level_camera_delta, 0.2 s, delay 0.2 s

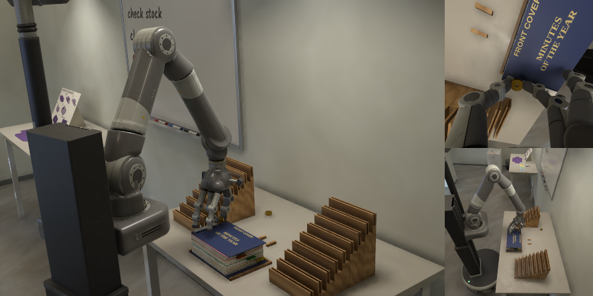R -58 748 1694, -3 100 -5, -59 -6 -80, 21, tips 0 -27 176, 30 94 176, 0 17 177, -30 94 176. Base. Camera 861, -2 28 96, 100 6 0

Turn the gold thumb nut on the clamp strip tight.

R500500500500500500510t500494500i500500500m500506500r500500500 B500500500
